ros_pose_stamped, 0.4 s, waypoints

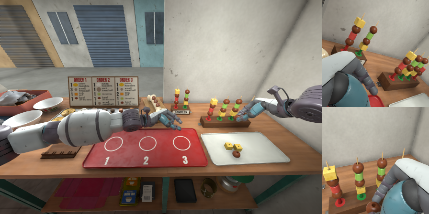R 729 -310 165, 20 46 -87, 91 -41 0, 8, tips 22 38 153, 24 78 154, 9 55 79. L 680 -5 106, -7 -89 -44, -100 6 3, 16, tips 21 -32 153, 23 -83 155, 8 -54 92. Base. Head 10 34. Camera 240 15 510, 82 14 -56, 17 -98 0
right_pose: {position: {x: 0.7292, y: -0.3095, z: 0.1653}, orientation: {x: -0.810, y: -0.526, z: -0.216, w: 0.142}}
right_gripper: {position: 0.0085}
right_thumb: {thumb_x: 0.0217, thumb_y: 0.0378, thumb_z: 0.1527}
right_index: {index_x: 0.0235, index_y: 0.0782, index_z: 0.1544}
right_middle: {middle_x: 0.0085, middle_y: 0.0550, middle_z: 0.0790}
left_pose: {position: {x: 0.6804, y: -0.0048, z: 0.1063}, orientation: {x: 0.586, y: -0.615, z: 0.353, w: 0.392}}
left_gripper: {position: 0.0158}
left_thumb: {thumb_x: 0.0212, thumb_y: -0.0324, thumb_z: 0.1534}
left_index: {index_x: 0.0226, index_y: -0.0833, index_z: 0.1553}
left_middle: {middle_x: 0.0081, middle_y: -0.0540, middle_z: 0.0922}
base: {forward: 0.0000, left: 0.0000, turn_left: 0.000}
head: {pan: 0.174, tilt: 0.592}

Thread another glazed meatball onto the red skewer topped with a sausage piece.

right_pose: {position: {x: 0.7754, y: -0.3800, z: 0.2240}, orientation: {x: -0.821, y: -0.508, z: -0.222, w: 0.133}}
right_gripper: {position: 0.0000}
right_thumb: {thumb_x: 0.0226, thumb_y: 0.0465, thumb_z: 0.1507}
right_index: {index_x: 0.0245, index_y: 0.0704, index_z: 0.1524}
right_middle: {middle_x: 0.0085, middle_y: 0.0555, middle_z: 0.0783}
left_pose: {position: {x: 0.6805, y: -0.0049, z: 0.1064}, orientation: {x: 0.586, y: -0.615, z: 0.353, w: 0.392}}
left_gripper: {position: 0.0160}
left_thumb: {thumb_x: 0.0214, thumb_y: -0.0325, thumb_z: 0.1534}
left_index: {index_x: 0.0229, index_y: -0.0825, index_z: 0.1552}
left_middle: {middle_x: 0.0085, middle_y: -0.0541, middle_z: 0.0919}
base: {forward: -0.0002, left: 0.0001, turn_left: 0.000}
